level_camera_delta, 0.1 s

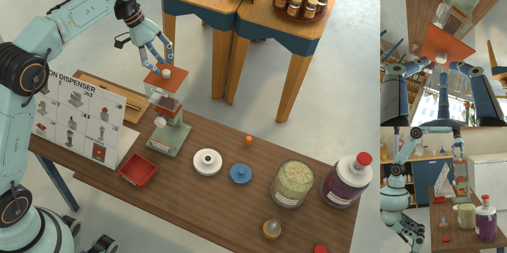R -72 803 822, 48 85 -21, 43 -2 90, 37, tips 0 -42 147, 17 12 147, -14 8 147. Base. Camera 1203, 1 82 58, 100 -2 0

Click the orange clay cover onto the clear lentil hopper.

R494488503500500500499t500500500i499498500m499500500 B500500500
